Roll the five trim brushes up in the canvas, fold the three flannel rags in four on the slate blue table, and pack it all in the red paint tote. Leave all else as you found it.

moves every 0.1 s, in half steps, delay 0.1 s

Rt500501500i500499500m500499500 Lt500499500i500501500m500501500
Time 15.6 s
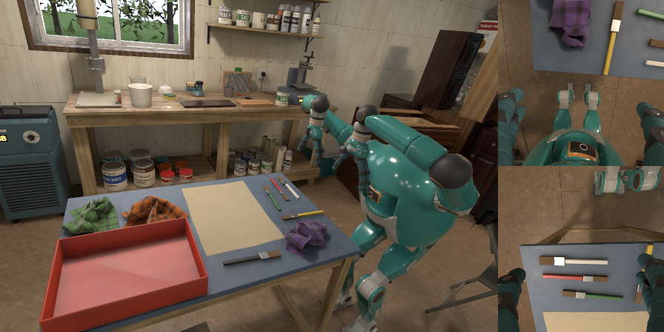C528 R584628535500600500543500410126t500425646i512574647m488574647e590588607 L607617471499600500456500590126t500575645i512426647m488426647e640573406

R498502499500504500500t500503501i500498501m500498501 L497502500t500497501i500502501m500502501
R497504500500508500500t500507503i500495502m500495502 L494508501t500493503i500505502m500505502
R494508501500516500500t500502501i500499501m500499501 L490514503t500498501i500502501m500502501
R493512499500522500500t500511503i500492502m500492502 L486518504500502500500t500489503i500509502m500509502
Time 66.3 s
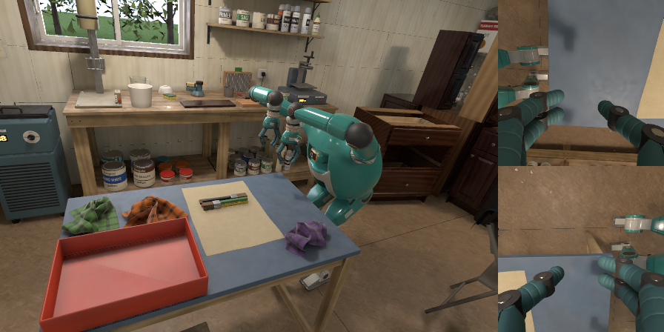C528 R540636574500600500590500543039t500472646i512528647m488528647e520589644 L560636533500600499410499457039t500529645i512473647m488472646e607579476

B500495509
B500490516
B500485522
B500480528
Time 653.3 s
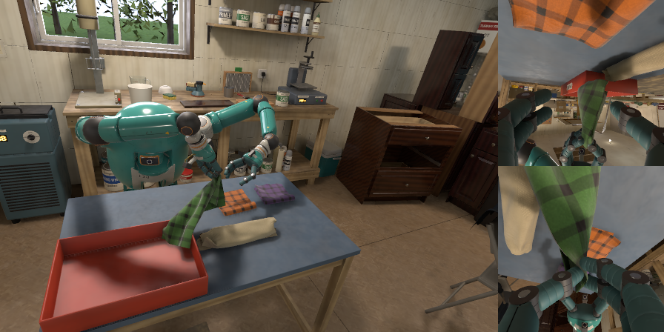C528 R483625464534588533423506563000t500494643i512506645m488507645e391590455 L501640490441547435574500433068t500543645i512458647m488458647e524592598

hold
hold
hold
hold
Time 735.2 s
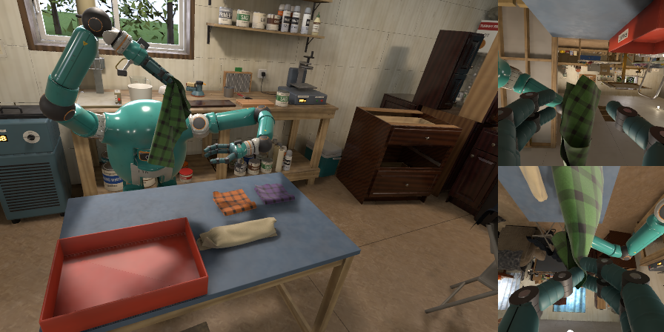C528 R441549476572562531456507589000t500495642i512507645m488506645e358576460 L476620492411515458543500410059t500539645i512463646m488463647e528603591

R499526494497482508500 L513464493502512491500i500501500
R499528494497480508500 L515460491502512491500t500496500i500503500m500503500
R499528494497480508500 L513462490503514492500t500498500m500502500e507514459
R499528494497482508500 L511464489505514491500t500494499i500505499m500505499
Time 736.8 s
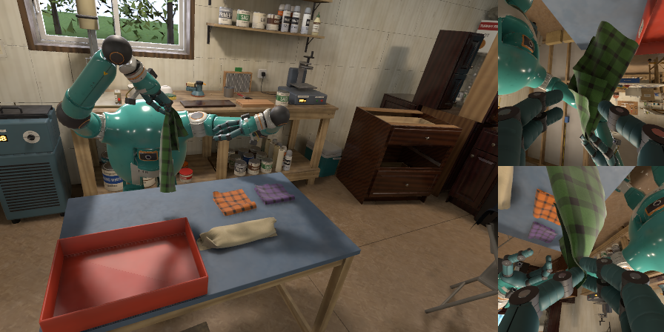C528 R439573471537577552415506552000t500495642i512506645m488506645e370581461 L482592483409540494506500400039t500528645i512472646m488472646e526606550

R500524497495482503500 L492476481499512492500t500501501i500501501m500501501
R498520496495484503500 L492482484501510493500t500497500i500503500m500502500
R500512497496488502500 L494488488501508496500t500501500i500501500m500500501
R501506498 L497492495t500501500i500499500
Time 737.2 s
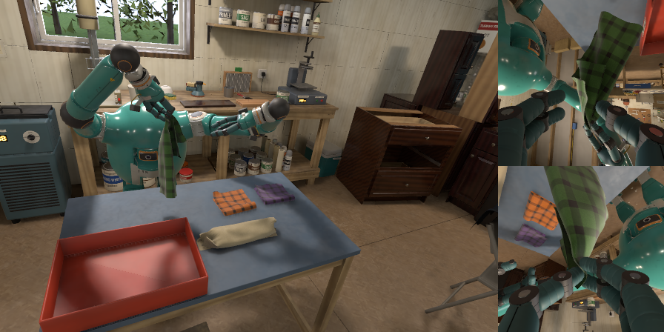C528 R439578471528580553409505540000t500495642i512506645m488506645e371580462 L480588480411546502497500400035t500526645i512474647m488474647e521602539

L498498499i500499500
hold
L500500500m500500499
hold
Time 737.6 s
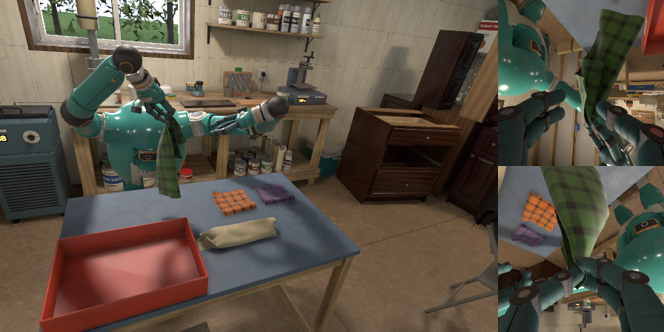C528 R439579470526581553408505538000t500495642i512506645m488506645e371579462 L480587479412547504496500400036t500527645i512474647m488474647e519601537

hold
hold
hold
hold
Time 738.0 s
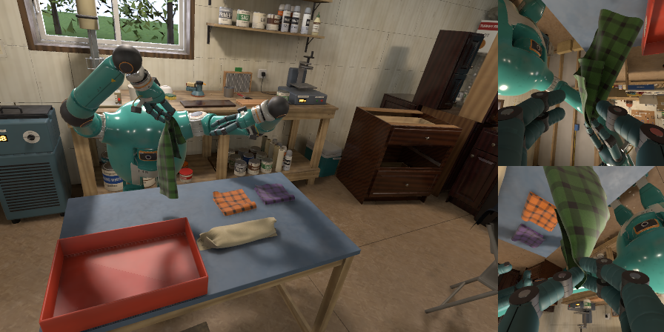C528 R439579470526581553408505538000t500495642i512506645m488506645e371579462 L480587479412547504496500400036t500527645i512474647m488474646e519601537

hold
hold
hold
hold
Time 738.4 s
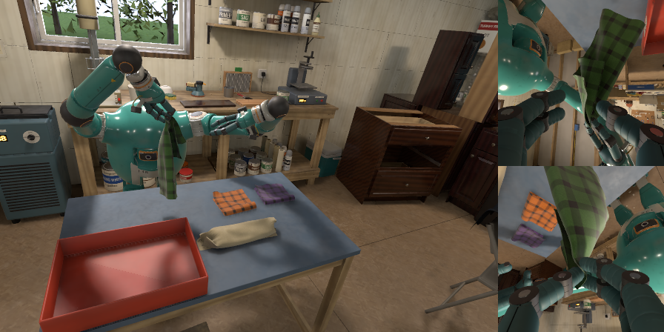C528 R439579470527581553408505538000t500495642i512506645m488506645e371579462 L480587479412547504496500400036t500527645i512474647m488474646e519601537

hold
hold
hold
hold
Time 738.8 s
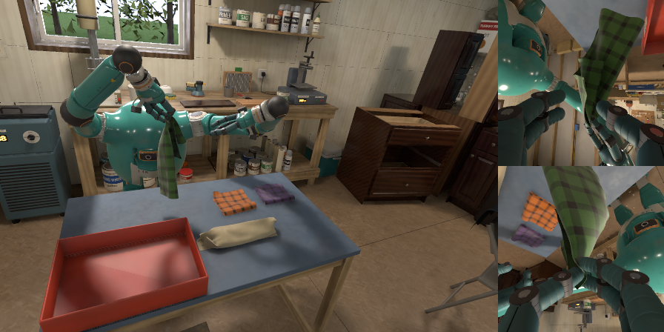C528 R439579470527581553408505538000t500495642i512506645m488506645e371579462 L480587479412547504496500400036t500527645i512474647m488474646e519601537

hold
hold
hold
hold
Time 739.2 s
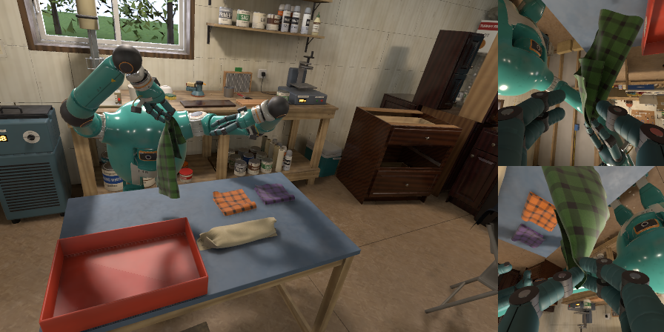C528 R439579470527581553408505538000t500495642i512506645m488506645e371579462 L480587479412547504496500400036t500527645i512474647m488474646e519601537

hold
hold
hold
hold
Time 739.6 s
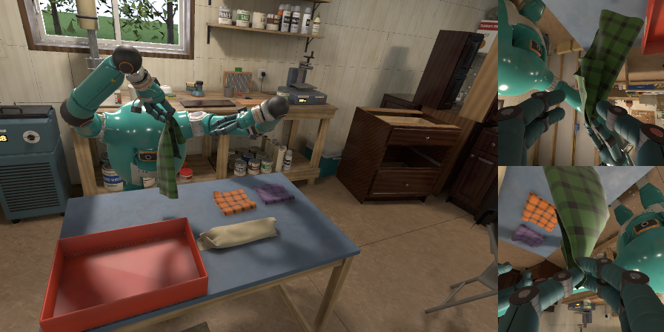C528 R439579470527581553408505538000t500495642i512506645m488506645e371579462 L480587479412547504496500400036t500527645i512474647m488474646e519601537

hold
hold
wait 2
Lm500501500
L491502498500502500500
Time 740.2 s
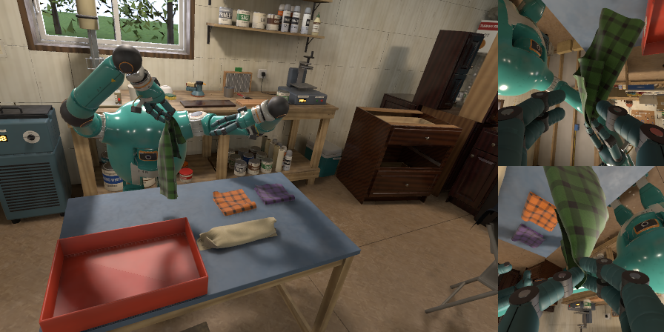C528 R439579470527581553408505538000t500495642i512506645m488506645e371579462 L480587479412547504496500400036t500527645i512474647m488474646e519601537

L482504496500504497500m500499500
L472508496500506497500t500497499i500503499m500502499
L464508497498508499500t500499500i500502500m500501500
L460510496500510500500t500496499i500503499m500503500
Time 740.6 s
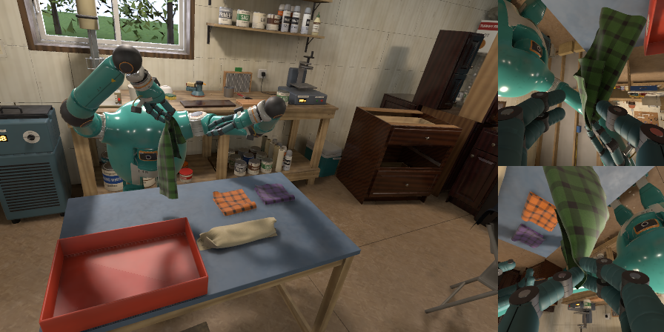C528 R439579470527581553408505538000t500495642i512506645m488506645e371579462 L477588478412548506493500400035t500526645i512475646m488474646e519601536

L458510495501510498500t500500501i500501501m500501501
L459510493500508497500t500497500i500503500m500502500
L461510495500508497500t500500501i500500501m500501500
L461510497498510499500m500501500
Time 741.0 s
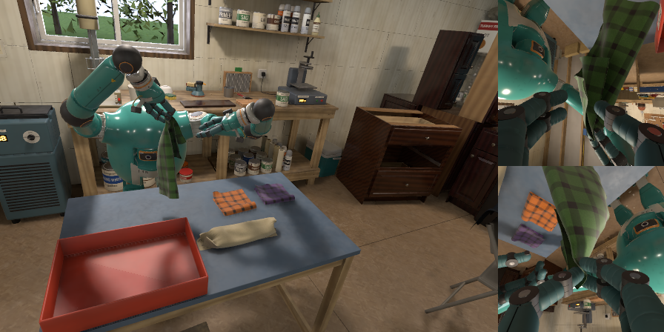C528 R439579470526581553408505538000t500495642i512506645m488506645e371579462 L467590477414549513485500401030t500523645i512478647m488476646e516602532

L461510497498510499500i500499500
L467512500
L473512502
L476512504
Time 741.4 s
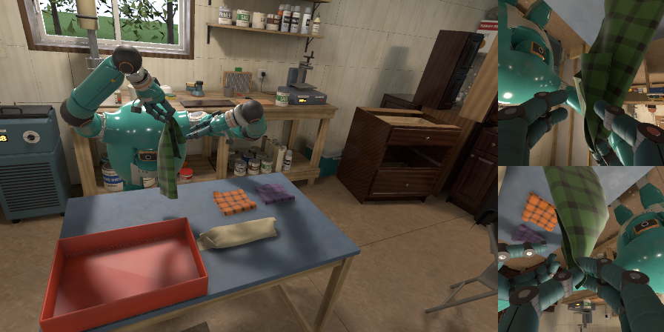C528 R439579470526581553408505538000t500495642i512506645m488506645e371579462 L460592477415550517480500402030t500524646i512477647m488477646e515603529

L479512504
L479514504
L479512504
L479512504
